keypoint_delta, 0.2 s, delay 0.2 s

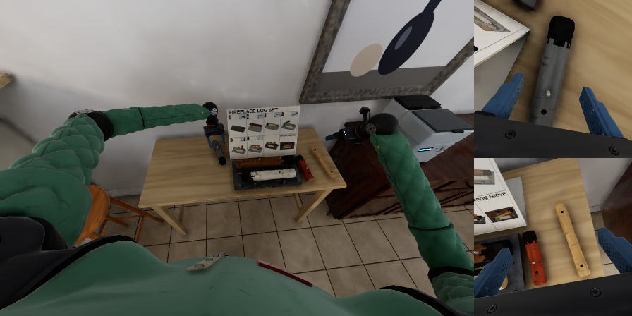R 489 559 554, -7 83 55, 99 0 12, 110. L -123 739 678, 12 95 -30, -93 0 -36, 73. Base. Head 9 52. Camera 1604, 0 79 61, 100 0 0

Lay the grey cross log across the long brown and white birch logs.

R500500500 L502526498 B500500500
